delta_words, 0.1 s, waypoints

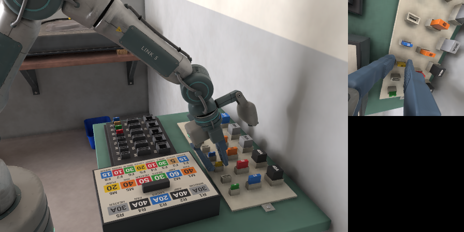R 132 497 694, 33 94 10, 90 -34 26, 28. Base. Camera 1336, 0 46 89, 100 0 0

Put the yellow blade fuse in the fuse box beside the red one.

R up 1 away 1 close 28 B500499500
